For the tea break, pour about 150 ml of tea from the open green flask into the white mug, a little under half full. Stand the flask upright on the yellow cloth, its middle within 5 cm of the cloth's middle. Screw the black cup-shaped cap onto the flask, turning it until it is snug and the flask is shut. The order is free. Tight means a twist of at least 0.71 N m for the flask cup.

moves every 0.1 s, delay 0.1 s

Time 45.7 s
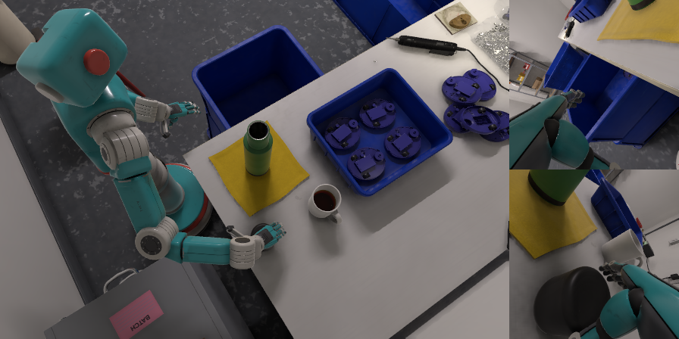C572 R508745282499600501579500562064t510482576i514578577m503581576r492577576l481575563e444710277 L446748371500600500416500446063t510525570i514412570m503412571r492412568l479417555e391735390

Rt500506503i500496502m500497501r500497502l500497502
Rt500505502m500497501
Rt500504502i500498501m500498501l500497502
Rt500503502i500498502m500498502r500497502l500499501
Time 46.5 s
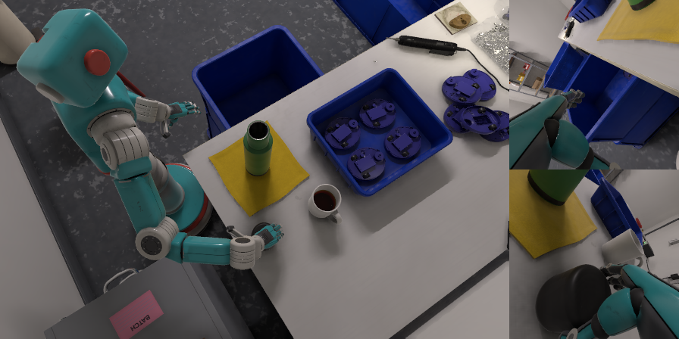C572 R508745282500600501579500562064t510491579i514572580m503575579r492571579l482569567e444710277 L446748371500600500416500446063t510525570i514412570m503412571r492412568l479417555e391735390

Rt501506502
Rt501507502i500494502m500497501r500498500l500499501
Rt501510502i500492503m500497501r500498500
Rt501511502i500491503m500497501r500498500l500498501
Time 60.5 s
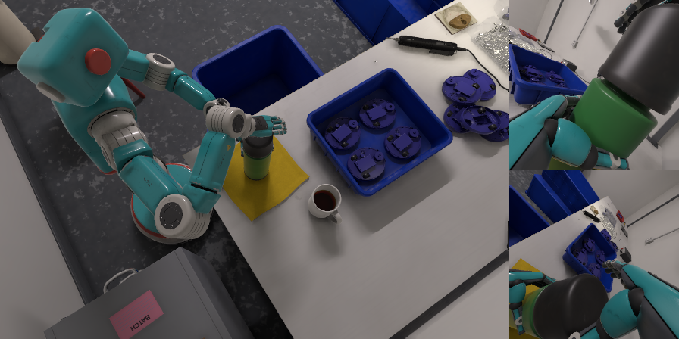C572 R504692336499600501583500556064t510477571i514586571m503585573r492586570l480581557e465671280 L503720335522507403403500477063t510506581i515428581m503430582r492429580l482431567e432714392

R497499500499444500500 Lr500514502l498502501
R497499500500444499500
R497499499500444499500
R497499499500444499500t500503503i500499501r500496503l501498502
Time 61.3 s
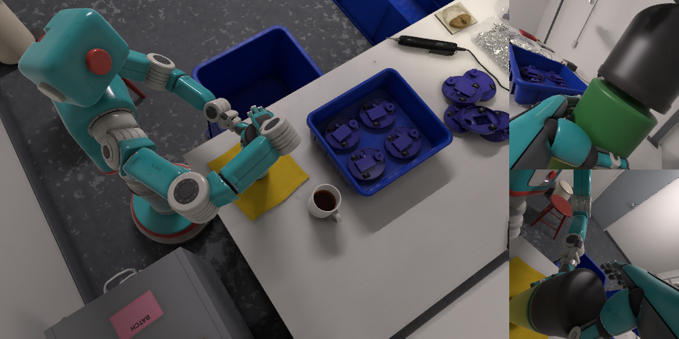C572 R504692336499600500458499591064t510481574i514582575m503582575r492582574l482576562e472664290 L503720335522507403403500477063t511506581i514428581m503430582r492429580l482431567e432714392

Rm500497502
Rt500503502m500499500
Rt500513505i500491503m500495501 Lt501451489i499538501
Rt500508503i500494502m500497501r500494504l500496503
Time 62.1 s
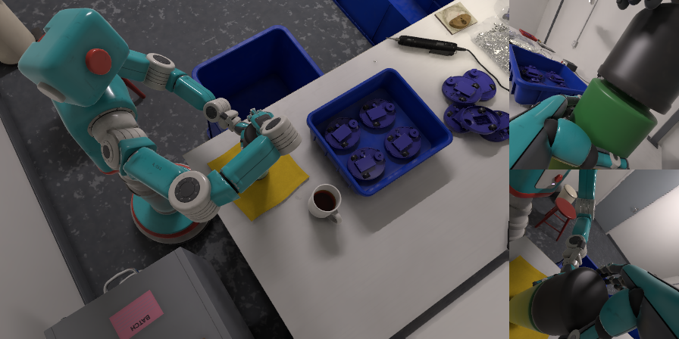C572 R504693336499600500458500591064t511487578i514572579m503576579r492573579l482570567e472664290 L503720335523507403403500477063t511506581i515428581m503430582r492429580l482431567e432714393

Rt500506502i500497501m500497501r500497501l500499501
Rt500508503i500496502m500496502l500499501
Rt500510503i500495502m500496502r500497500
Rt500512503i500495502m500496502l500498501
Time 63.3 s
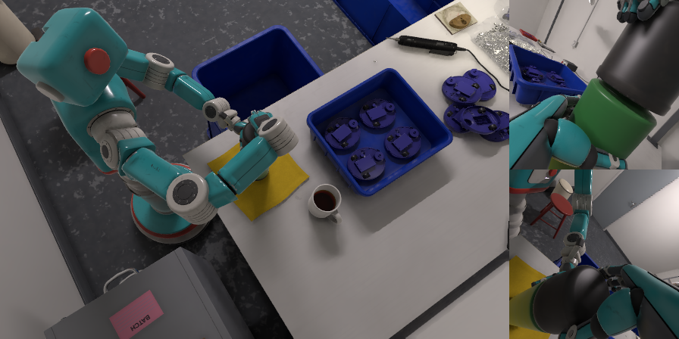C572 R503694336500600499476501597064t510491580i515571581m503569582r492566580l482566569e470666287 L502720336523507403403500477063t509506581i514428581m503429582r492429580l482431567e432715393

R500509501501550501500t501527502i498484504m499494501 Lt504452490i499539501r501516503
R500509502501550501500t501528501i498483503
R500509502500550500500t502530501i498482504m500493501
R500509502500551500500t502531500i498480504
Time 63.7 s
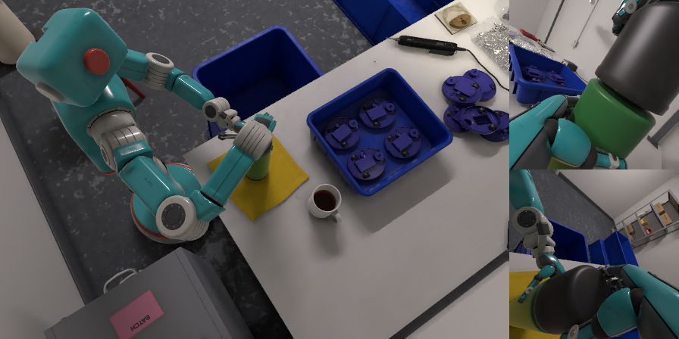C572 R504694336499600499546501589064t508492581i516572581m503569582r492566580l482566569e465673280 L502719336523507403403500477063t509505581i513427580m503429582r492428580l481431567e432714393

R500509502501551500500t503532500i498479504m500492501 Li500541501m500519500r501518502l500502501
R500509501501551500500t503534499m500491500
R500509500501551500500t504535499i498477504e506483509 Lt504449486i500537503r500510502l500504502
R500508500500551500500t505536498m500490500e509476516
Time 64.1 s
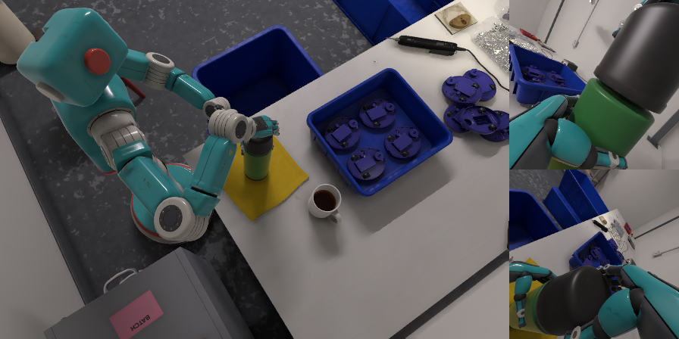C572 R504694336499600501594501535064t504493580i516572581m502570582r492567580l482566569e466669281 L502719336523507403403500477063t510504582i513426580m502428582r491428580l481430567e432714393

R500508500500551500500t506537498i497476504r500495501
R501509500500551499500t507539497i497476503m500489501r500494501
R500508500500551500500 Lm501521500r501512502
R500508500500544500500
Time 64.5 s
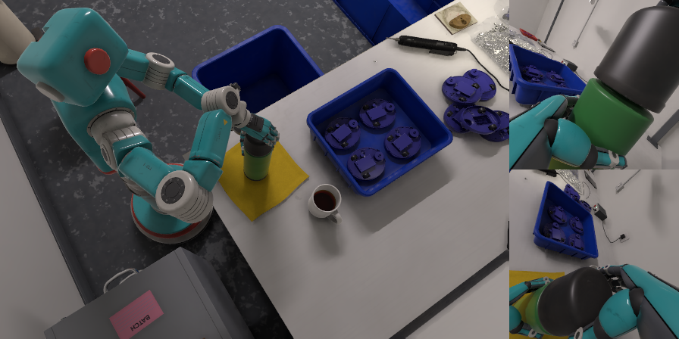C572 R504694336500600501593500463064t498495579i516571581m502571582r491568580l482566569e469656292 L502719335522507403403500478063t510504582i512426580m502428582r491427580l481430567e432714393

R500508500499532500500
R499508499499519500500t515537498i496475503
R499508499500509500500
R499508499500504501500 L499499500500499499500
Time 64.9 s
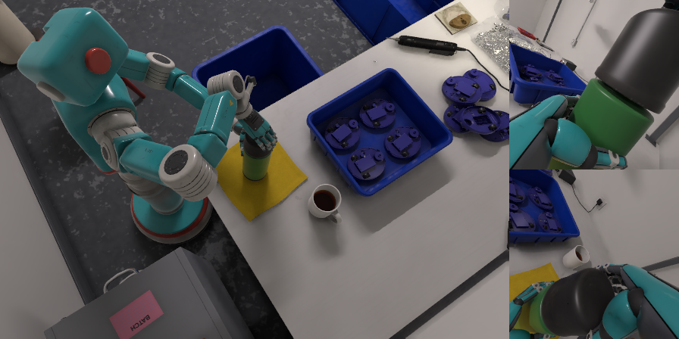C572 R504694336502600501579499438063t487499576i519571581m504573582r493571579l482566569e471652298 L502719335521507402402499479063t510504582i512426580m502428582r491428580l481430567e432714393

Rt520535500m499486501r499497501
hold
Lt502450486i501538503r503511502
R500507500500506501500l500501499
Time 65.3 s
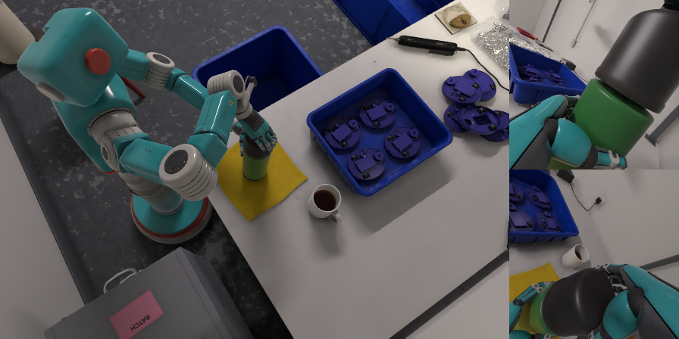C572 R504694336501600500578499438063t486499576i519571581m505573581r493572579l482566569e471652298 L502719335521507402402500479063t510504582i512426580m502428582r491428580l481431567e432714393

R500507500500513501500
R499508500500518501500
R499508500500520501500t522533501l500502499
R499507500500517501500
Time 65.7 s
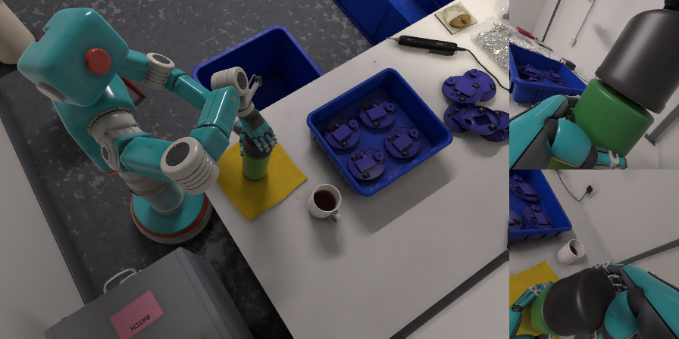C572 R504694336502600500565499424060t482502574i522570581m507573581r492573578l482568568e472650302 L502719335520507402402499480063t510504582i512426580m502428582r491428580l481431567e432715393

hold
Ri492476503
hold
hold
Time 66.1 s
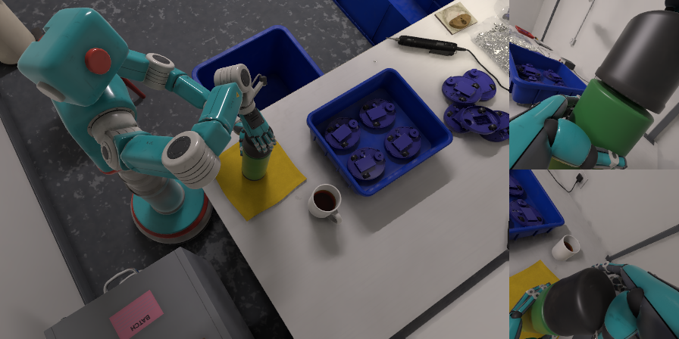C572 R505694336502600500560499420059t481503574i523570581m508573581r492573578l482569567e472650303 L502719335520507402402499480063t510504582i512426580m501428582r491428580l481431567e432715393

R499504500500497501500
R499501500500491501500t519523505i493483504m497489502r500497501 Lt500460494i501528505m502515501r501509502l501502501
R499501500501493502500t506508503i497495502m499496501r500499500 Lt499486501i500509503m501505501r500503501l500501500
Rt497500499i501500500m501501500r501502499l500501499 Lt499501500i500499499m500499499r500499499l500499499
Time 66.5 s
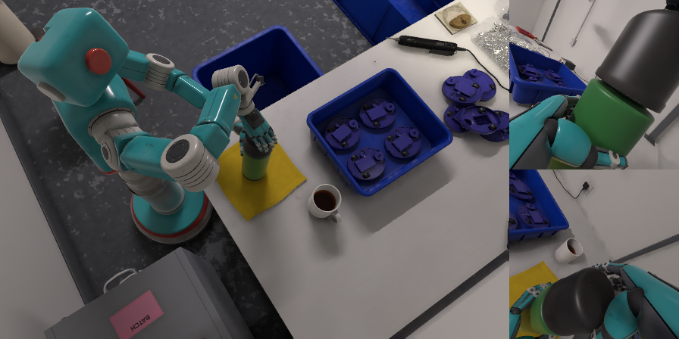C572 R505694336501600500568500427062t484501575i523572580m507574581r491573579l482569567e471650301 L502719335521507402402499479063t511506581i513427580m502429582r491429580l481431568e432715392

Rt497498498i501501499m501503498r501504498l500503498 Lt499502500i500496498m500496498r500496498l500497498
R498501500t498497498i501502497m501504496r501505497l500505496 Lt499503499i500494496m500494496r500494497l500495497
Rt507487499i496514490m498514488r500511493l498512490 Lt499512494i500486489m500484489r500486490l498486487
Rt523475492i495516488m496512490 Lt498519485i501489491m500487490l498488489
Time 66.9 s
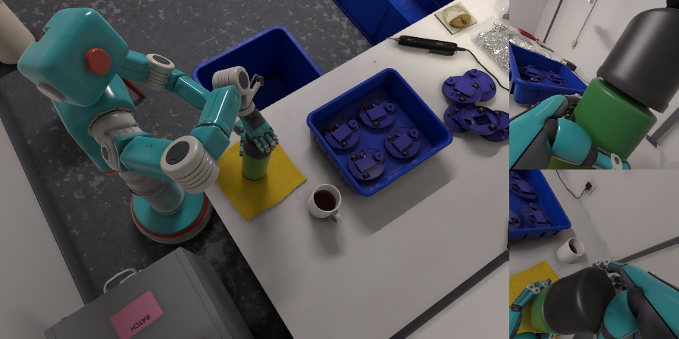C572 R505694336500600501567500426064t481495573i523577577m508580577r492579575l481575563e471651301 L503720335522507403402500478063t510511580i513420576m502421578r491421576l481425563e432715392

Rt530475489i492511492m496508494r500509493 Lt499515487m501491493r501492494l499493492
Rt529484488i494503498m497502499r500505496l499503496 Lt500507493i501498499r500496496l499497496
Rt519492490 Lr500498498
Rt507494490i498499501m499500500
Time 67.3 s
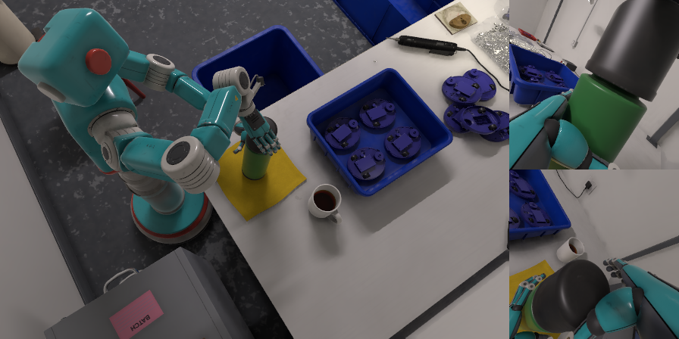C572 R505695336500600501567501426064t516474569i515588569m504588571r492588569l480582556e471651301 L503720335522507403402500478063t510525570i514412570m503412571r491412569l479417554e432715392

Rt496499498 Lt501500500
R498499500t495500500 Lt500500499
R498493500t497500500m499500500 L496497505t500500499e502494509
R498486500t498500500e500499500 L494497512e503490518
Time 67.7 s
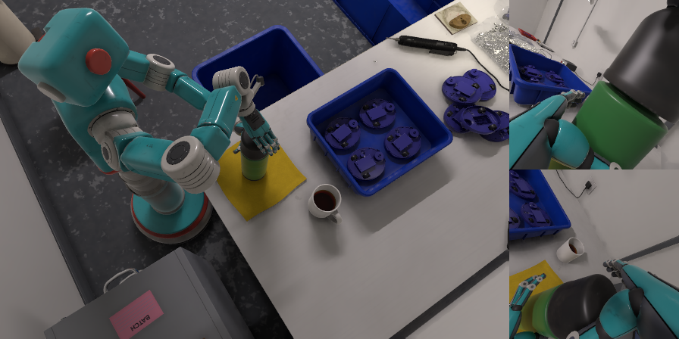C572 R505694336500600501567501426064t511475569i514587570m503588571r492588568l480582556e471650301 L503719336522507403402500478063t510525569i514412570m503412571r491412568l479417554e432714394

R494479497l500501498e496495498 L491495523t500500501e499491527
R489474492e488488494 L489493534e490498530
R478474483e479485485 L487491541500500500500e482506529
R469479476e473488478 L486489543e478509525
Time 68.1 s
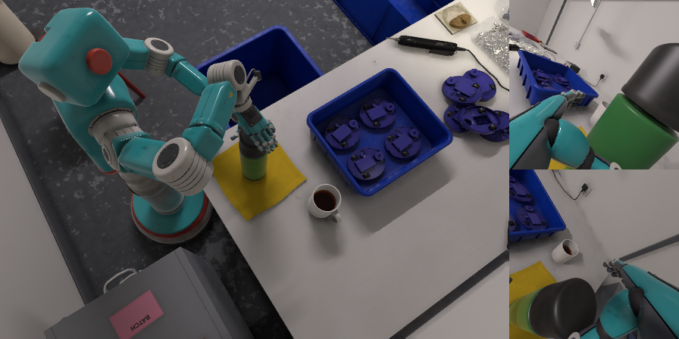C572 R500684332500600501567500426064t510475569i514587570m502588571r492588568l480582556e466646297 L500718349522507403403500478063t510525570i514412570m503412571r491412568l479417554e428712406

R471486477e475493479 L488491536
R478491483e482496486 L492493524t500500499
R488496491499500500500e491498493 L496496512
Re498499499
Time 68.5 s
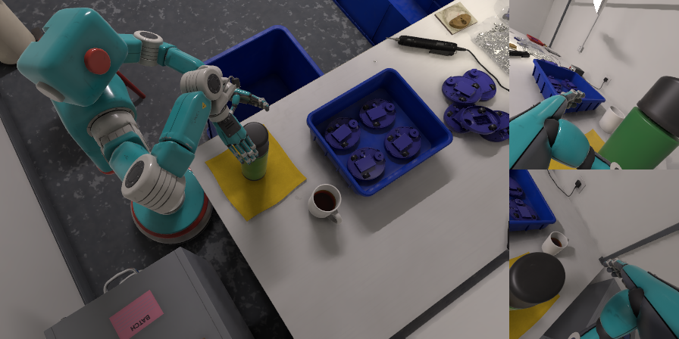C572 R491680325501600501567500426064t510475569i514587570m502588571r492588568l480582555e458644290 L497715360522507403403500478063t510525570i514412570m503412571r491412568l479417554e423714412

L498498501
R498499500 L498498500
hold
hold
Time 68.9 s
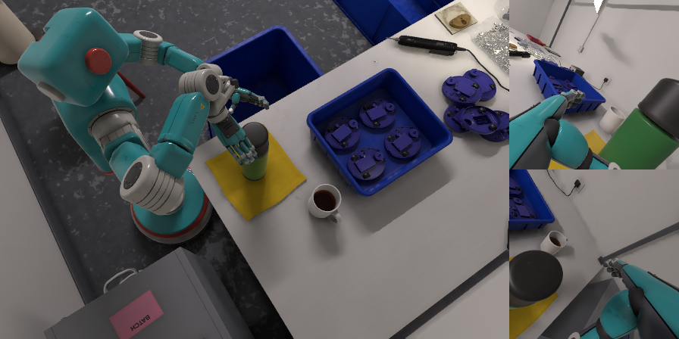C572 R491680325501600500567500426064t510475569i514587570m502588571r492588568l480583555e457644290 L497715361522507403403500478063t510525569i514412570m503412571r491412568l479417554e422714412

hold
hold
hold
hold
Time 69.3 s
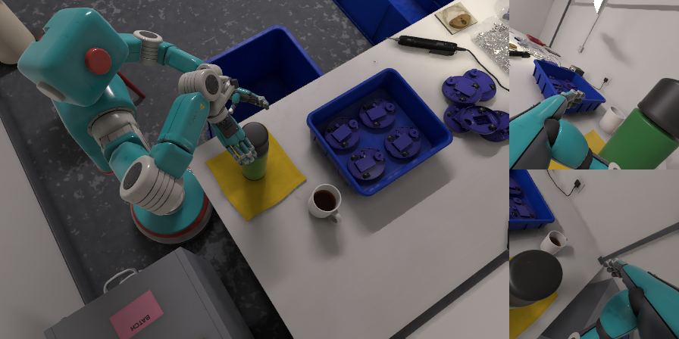C572 R491680325500600500567500426064t510475569i514587570m502588571r492588568l480583555e457644290 L497715361522507403403500478063t510525569i514412570m503412571r491412568l479417554e422714412

hold
hold
hold
hold
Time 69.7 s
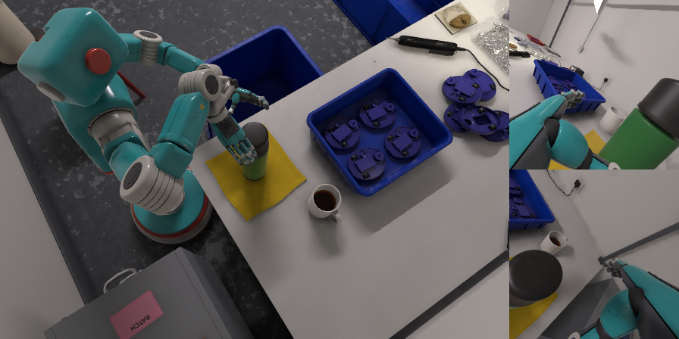C572 R491680325500600500567500426064t510475569i514587570m502588571r492588568l480583555e457644290 L497715361522507403403500478063t510525569i514412570m503412571r491412568l479417554e422714412

hold
hold
hold
hold
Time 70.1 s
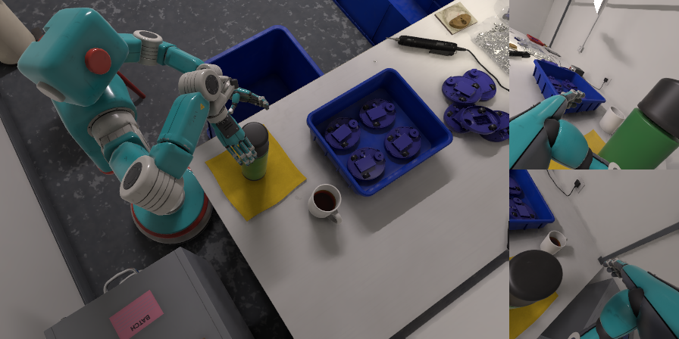C572 R491680325500600500567500426064t510475569i514587570m502588571r492588568l480583555e457644290 L497715361522507403403500478063t510525569i514412570m503412571r491412568l479417554e422714412

hold
hold
hold
hold
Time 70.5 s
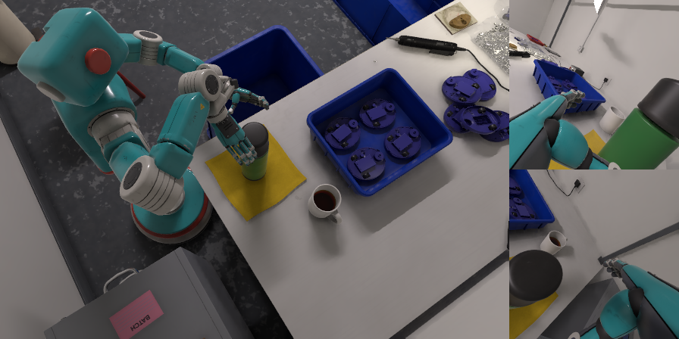C572 R491680325500600500567500426064t510475569i514587570m502588571r492588568l480583555e457644290 L497715361522507403403500478063t510525569i514412570m503412571r491412568l479417554e422714412

done
